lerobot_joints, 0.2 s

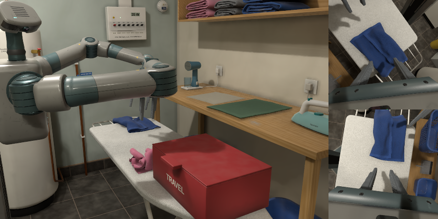R joints 95 23 -89 100 -82 78 -14, 588 4 972, -1 24 -97, 100 0 -1, 46. L joints 110 31 -123 76 -49 85 -85, 636 232 968, -33 -15 -93, -85 48 22, 77. Torso joints 663. Base. Camera 38 -1261 1369, 44 86 -25, 89 -46 -2
{"right_j1.pos": 94.6, "right_j2.pos": 23.4, "right_j3.pos": -89.1, "right_j4.pos": 99.9, "right_j5.pos": -81.8, "right_j6.pos": 78.2, "right_j7.pos": -13.9, "right_grip.pos": 36, "left_j1.pos": 110.4, "left_j2.pos": 31.4, "left_j3.pos": -123.1, "left_j4.pos": 75.7, "left_j5.pos": -48.5, "left_j6.pos": 84.7, "left_j7.pos": -85.0, "left_grip.pos": 60, "t1.pos": 663.1, "forward.pos": 0.0, "left.pos": 0.0, "turn_left.pos": 0.0}

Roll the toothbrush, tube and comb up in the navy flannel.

{"right_j1.pos": 95.2, "right_j2.pos": 24.4, "right_j3.pos": -89.9, "right_j4.pos": 99.2, "right_j5.pos": -81.3, "right_j6.pos": 78.1, "right_j7.pos": -15.8, "right_grip.pos": 33, "left_j1.pos": 111.4, "left_j2.pos": 31.1, "left_j3.pos": -122.8, "left_j4.pos": 79.5, "left_j5.pos": -52.2, "left_j6.pos": 82.1, "left_j7.pos": -91.9, "left_grip.pos": 63, "t1.pos": 662.3, "forward.pos": 0.0, "left.pos": -0.1, "turn_left.pos": 0.0}
